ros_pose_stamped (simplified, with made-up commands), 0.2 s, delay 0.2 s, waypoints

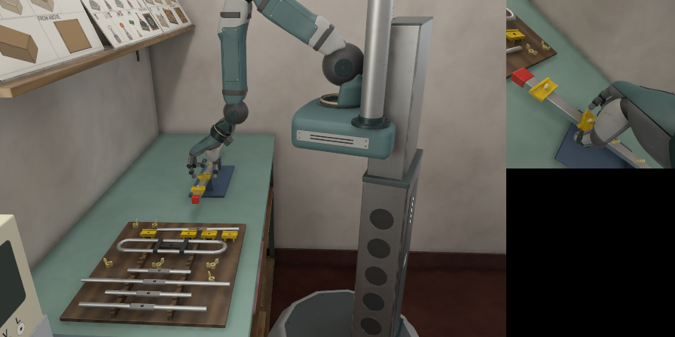R 464 122 86, 1 -3 -100, 95 30 0, 34, tips 15 13 124, 15 81 125, 6 43 73. Base. Camera -258 1147 623, 43 -82 -39, -89 -46 -3
pose: {position: {x: 0.4645, y: 0.1215, z: 0.0864}, orientation: {x: 0.592, y: 0.806, z: -0.010, w: 0.013}}
gripper: {position: 0.0337}
thumb: {thumb_x: 0.0150, thumb_y: 0.0134, thumb_z: 0.1240}
index: {index_x: 0.0150, index_y: 0.0807, index_z: 0.1255}
middle: {middle_x: 0.0062, middle_y: 0.0435, middle_z: 0.0728}
base: {forward: 0.0000, left: 0.0000, turn_left: 0.000}

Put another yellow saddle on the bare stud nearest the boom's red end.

pose: {position: {x: 0.4746, y: 0.1430, z: 0.0960}, orientation: {x: 0.592, y: 0.806, z: -0.010, w: 0.013}}
gripper: {position: 0.0345}
thumb: {thumb_x: 0.0150, thumb_y: 0.0130, thumb_z: 0.1241}
index: {index_x: 0.0151, index_y: 0.0813, index_z: 0.1255}
middle: {middle_x: 0.0062, middle_y: 0.0435, middle_z: 0.0741}
base: {forward: -0.0001, left: 0.0000, turn_left: 0.000}
